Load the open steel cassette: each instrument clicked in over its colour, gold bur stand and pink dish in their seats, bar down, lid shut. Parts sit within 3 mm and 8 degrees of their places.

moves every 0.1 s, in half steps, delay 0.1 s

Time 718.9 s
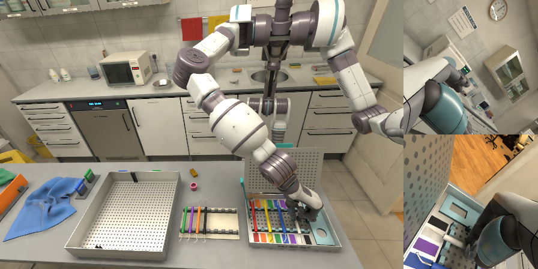C537 R571665344490599490597507479000t520548653i525568654m509554588e486554425 L607573324400500500500512599119t521514652i530370654m506370654e690638444

R454448485t500496500i499505500m500500502
R426466479503500504500t500495500i499506500m500500502
R406484469504500506500t501496501i499505501m500500502
R400492464504500506500
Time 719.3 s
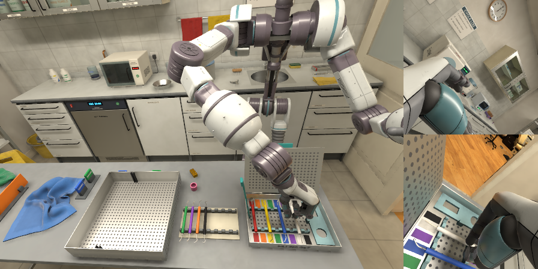C537 R564656342490599490597508479000t520545653i524570654m509554591e481550428 L607572324400500500500512599119t521514652i530370654m506370654e690638444

R398496463505500509500m500500501
R399492466505500509500
R401490471504500511500
R397494478502500510500
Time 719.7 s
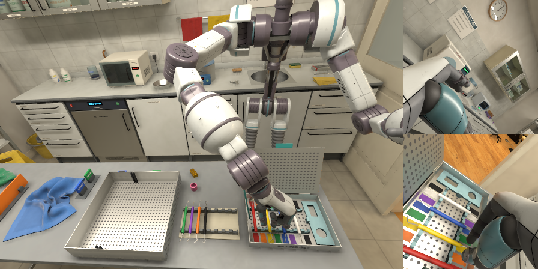C537 R540654333484599493597514479001t521542654i524574655m509554592e477551430 L607572324400500500500512599119t521514652i530370654m506370654e690638444

R397500489503500508500
R395512502505500509500
R398518514505500509500
R397514527503500508500
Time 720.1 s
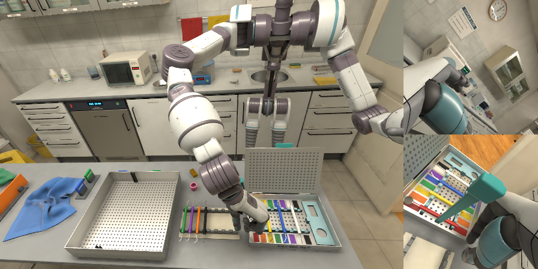C537 R518654331479598496596520480001t521542654i524574655m509554593e474553433 L607572324400500500500512599119t521514652i530370654m506370654e690637444

R402508534503500508500
R409510539503500508500
R429522533
R455536521
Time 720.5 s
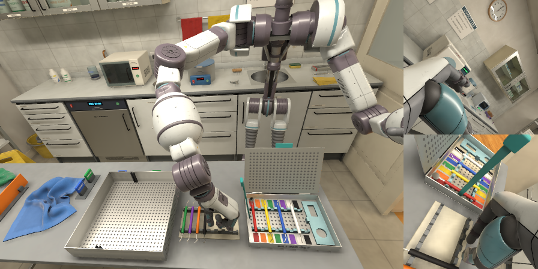C537 R497656338473596498595526480001t521542654i524574655m509554593e465552440 L607572324400500500500512599119t521514652i530370654m506370654e690637444

R478534509
hold
R500502500
hold
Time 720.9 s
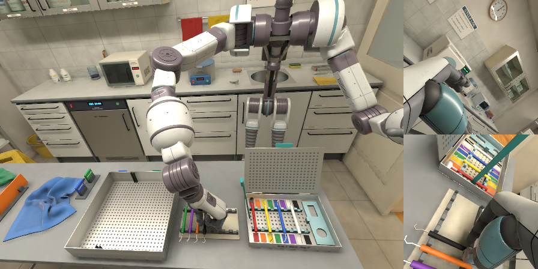C537 R491662340473596498594526481001t521542654i524574655m509554593e462555442 L607573324400500500500512599119t521514652i530370654m506370654e690638444

hold
hold
R498508499500502500500
R496516498
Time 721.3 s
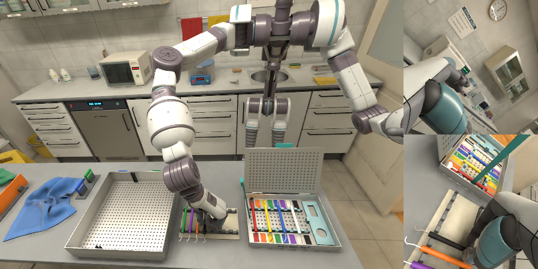C537 R491662341472596498594527480001t521542654i524574655m509554593e462555442 L607572324400500500500512599119t521514652i530370654m506370654e690638444

R497522501502502501500
R500518500i500501500
R498514499
R498510499t500503500i500497500
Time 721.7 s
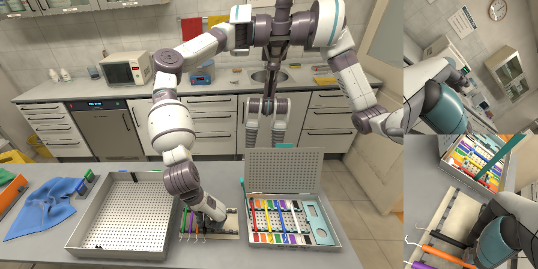C537 R490665341472596499594527479001t521542654i524574655m509554593e463558441 L607572324400500500500512599119t521514652i530370654m506370654e690638444

R497506501t500506500i500495500
R496504500t500501500i501494500
Ri501494500
Rt500505498i501494498
